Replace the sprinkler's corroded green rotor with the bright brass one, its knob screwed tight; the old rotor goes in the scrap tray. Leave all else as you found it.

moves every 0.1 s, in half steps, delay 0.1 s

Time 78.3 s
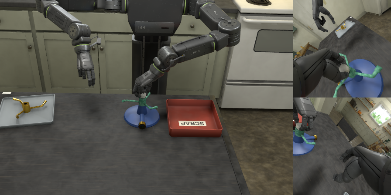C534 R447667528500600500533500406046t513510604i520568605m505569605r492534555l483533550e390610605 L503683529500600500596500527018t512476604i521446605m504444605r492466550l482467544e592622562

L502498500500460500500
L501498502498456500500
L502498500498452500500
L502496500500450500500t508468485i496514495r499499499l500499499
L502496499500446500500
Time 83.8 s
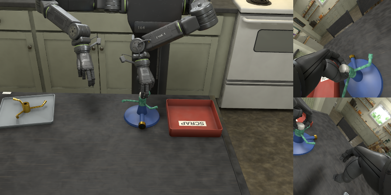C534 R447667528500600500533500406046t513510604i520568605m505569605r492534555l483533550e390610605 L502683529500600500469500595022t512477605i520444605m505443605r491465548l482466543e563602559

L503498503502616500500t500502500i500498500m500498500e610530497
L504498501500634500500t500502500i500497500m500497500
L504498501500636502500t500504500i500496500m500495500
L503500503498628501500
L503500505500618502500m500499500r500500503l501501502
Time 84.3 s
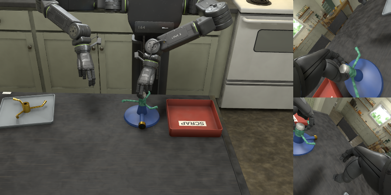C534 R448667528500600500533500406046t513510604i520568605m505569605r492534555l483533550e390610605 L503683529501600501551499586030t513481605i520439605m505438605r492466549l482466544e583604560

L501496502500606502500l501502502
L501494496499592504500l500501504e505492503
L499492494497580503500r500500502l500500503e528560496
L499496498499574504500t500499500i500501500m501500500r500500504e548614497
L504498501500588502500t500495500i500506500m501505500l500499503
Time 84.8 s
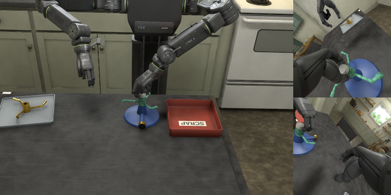C534 R447667528500600500533500406046t513510604i520568605m505569605r492534555l483533550e390610605 L502683529501600500595499531032t513483605i519438605m505438605r492466552l482468548e587608560

L506500501501610502500
L503498503501618502500t500495500i500506500m500505500
L501498504501610502500t500498500i500502500m500501500
L501498506500562502500t500494498i500504499m500502499r500500499l501500499
L501498504500502502500t500488496i500506498m500504498r500500497l501500498e496502499
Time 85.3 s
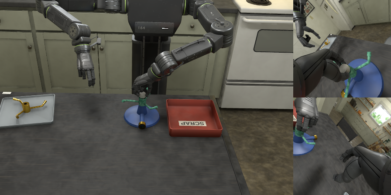C534 R447667528500600500533500406046t513510604i520568605m505569605r492534555l483533550e390610606 L503683529501600500591500458023t513479605i520443606m506443605r492466555l482467550e581626559

L503498505498440500500t501485496i499507498m499505498e540476505
L503498503498396500500t501484496i499507498m499506498l500500498e554440507
L501498502498382500500r500500498l500500498
L501496502500388502500t503486496i499508498r500500498
L501496504501400504500r500500498l501500498e495406505
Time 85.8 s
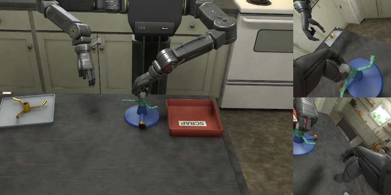C534 R448667528500600500533500406046t513510604i520568605m505569605r492534555l483533550e390610606 L503683529502600499600498509020t512476604i520444605m505444604r492466552l482467547e588613560

L501498506501402502500r500500498e498466501
L501498506501394502500
L501498502500382502500t504486496r500500498l500500498
L500496502497370503500
L500496500496362501500e434530484
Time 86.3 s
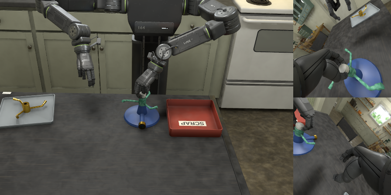C534 R447667528500600500533500406046t513510604i520568605m505569605r492534555l483533550e390610605 L503683529501600502565498576020t511476604i520443605m505444605r492466549l483467545e586612560

L500496502496358499500e397496484
L500496502498362500500t505487496r499499499l500499499e371460490
L500496502499380498500e370442500
L501496502499414498500t503491498i499506499m500504499e400446507
L502496500499474498500t501498500i500501500m500501500r501501501l500501500e446450510
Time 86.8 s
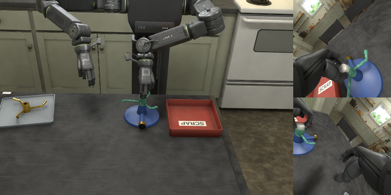C534 R447667528500600500533500406046t513510604i520568605m505569605r492534555l483533550e390610605 L503683529499600501476499597020t512476604i520444605m505444605r491466548l482466543e564606558

L502496500498534500500t500501500i500499500m500499500
L503498503500586500500t500501500i500498500m500498500e564488501
L503498505502618499500t500501500i500497500m500497500e612530498
L503500503500634498500t500501500i500497500m500497500
L504498501500636500500t500503500i500496500m500496500
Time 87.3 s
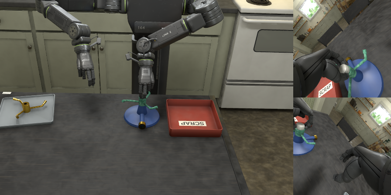C534 R447667528500600500533500406046t513510604i520568605m505569605r492534555l483533550e390610605 L502683529500600501515499599025t512479604i520441606m504441605r493467549l482467544e576605559

L504498501500628502500m500498500
L503498503501618502500t500503500r500500501l501500501e524462512
L502498500500604502500r499500503l500500503
L501494496499590504500t501502500m501500500r499501503l500501503e508500502
L499494496497580503500r499499504l500500504e532572495
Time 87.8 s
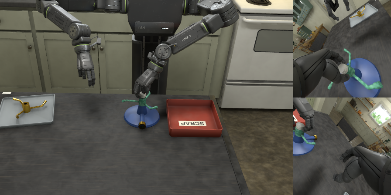C534 R447667528500600500533500406046t513510604i520568605m505569605r492534555l483533550e390610605 L503683530502600501587498550032t512482604i520438606m504439605r492467550l482467545e583599561

L500496498499578504500t501498500i500503500m501501500r500499505l500500504e545624494
L504500501500594502500t500495500i500506500m500504500
L506500501501614502500t500495500i500506500m500505500r500500502
L503498505501618502500t500495500i500505500
L501498506501604504500t500499500i500503499m500500499
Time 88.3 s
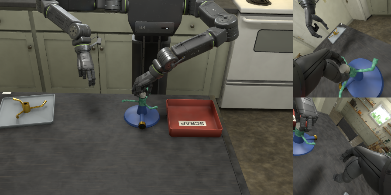C534 R447667528500600500533500406046t513510604i520568605m505569605r492534555l483533550e390610605 L503683528501600500597499476024t513479605i520442606m505443605r492466556l482467550e585623559

L501498506501572504500t500494498i499504498m500502499r500500499l501500499
L501498504t501487496i499506498m500504498r500500497l501500498
L501498502t501485496m500505499
Li499506499m500505499l501500498
Lt500490497i500505499m500503499r500500498l500500498
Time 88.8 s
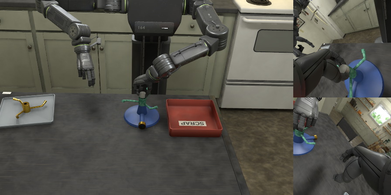C534 R447667528500600500533500406046t513510604i520568605m505569605r492534555l483533550e390610605 L503683529499600501585501447021t513478604i520444605m505444604r492466553l482467548e579627559

Lt499491498m500503499r500500498
L501498502499490498500r500500498l500500498
L501498502499466498500i499504499r500500498e524484502
L501498502498434500500
L502498500498400500500r500500498l500499498e560450508
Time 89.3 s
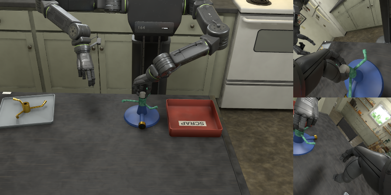C534 R447667528500600500533500406046t513510604i520568605m505569605r492534555l483533550e390610605 L503683529501600500592499462021t512478604i520445605m505444604r492467550l482467545e583625559

L502498500500382500500t501489497r500499498
L501498502500386502500t502488497i499505499m500504499
L501498502499396504500t502487497i499506499r500499499l500499499
L501498504501404502500t502487496i499507498m500505498r500499499e493440503
L501498504501398502500e500500500
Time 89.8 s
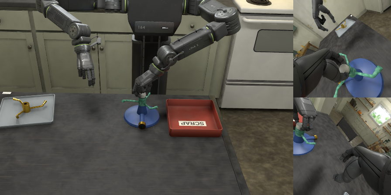C534 R447667528500600500533500406046t513510604i520568605m505569605r492534555l483533550e390610605 L503683529502600500592499539021t512477604i520444605m505444604r492465548l482466543e588607560

L501498502500386502500
L502496500497372503500m499506498r499499499
L500496500495362503500e436526485
L500496500498358501500e403502483
L500496500498358500500e380466488
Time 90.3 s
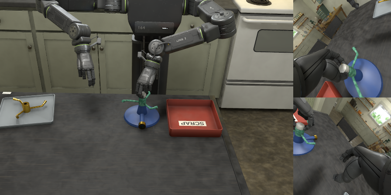C534 R447667528500600500533500406046t513510604i520568605m505569605r492534555l483533550e390610605 L503683529500600501526499597020t512476604i520444605m505443604r491464547l482465543e580613558

L502496500499374498500e373450497
L504496501499398498500t503490498i499506499m500505499e386446506
L503496503499456498500t501496500i500502500m500502500e434450509
L504496501499516498500t500500499i500499500m500499500e484456508
L503498503500576500500t500501500i500498500m500498500e547476503
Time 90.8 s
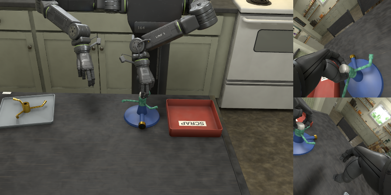C534 R447667528500600500533500406046t513510604i520568605m505569605r492534555l483533550e390610605 L502683529500600500471500596022t512478604i521444605m505443605r491464547l482465543e563602559

L503498503500612500500i500498500m500498500e601520497
L503498503500632500500t499501500i500497500m500497500e623538500
L503498503500638500500t499502500i500497500m500497500
L504500501500630500500t500503500m500498500
L501500502500620502500i500498500r500500501l500500501e534468512
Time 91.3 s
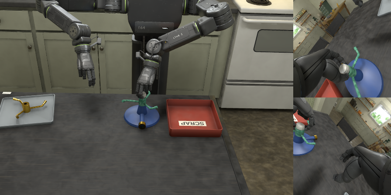C534 R448667528500600500533500406046t513510604i520568605m505569605r492534555l483533550e390610605 L503683529501600501556498583029t511481604i521439605m505439605r491464547l482465543e582604560

L501498502500608502500t501502500r500500503e500452510
L500494498499594504500m501499500r500501503l500502504e505482505
L499492496499584504500r500502505l500501503e531550499
L499494498499578504500t500501500e543612494
L504498499500588502500t500496501i499505500m500504501r500501505l501500504
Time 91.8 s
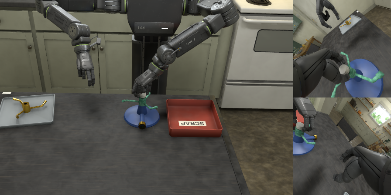C534 R447667528500600500533500406046t513510604i520568605m505569605r492534555l483533550e390610605 L502683529502600500596498527032t512482604i521438605m505438605r491466552l481467547e587607560

L506500501501610502500
L503500503501618502500t500495500i500505500m500505500
L499498506501610504500t500498499i500501499m500501499
Lt501494498i500503499m500502499r500500499l500500499
L501498504500508502500t501488497i499505499m500504498r500500497l500500498
